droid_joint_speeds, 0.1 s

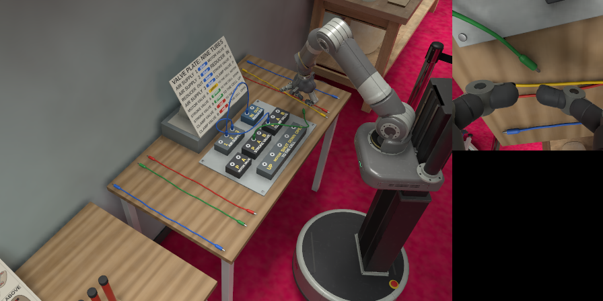R joints 28 45 -33 109 15 37 -37, 321 -461 934, -13 -14 -98, 69 -72 1, 17, tips 0 -22 158, 30 125 157, 0 19 160, -30 122 159. Torso joints 862. Base. Camera 625 1178 2344, 3 -67 -74, -100 -6 0

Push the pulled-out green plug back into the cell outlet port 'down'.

[-0.10, 0.13, 0.13, 0.37, 0.17, -1.03, 0.04, 0.88, 0.000, 0.000, 0.000, 0.000, 0.000, 0.000, 0.000, 0.000, 0.000, 0.000, 0.000, 0.000, 0.000, 0.000, 0.000, 0.00]
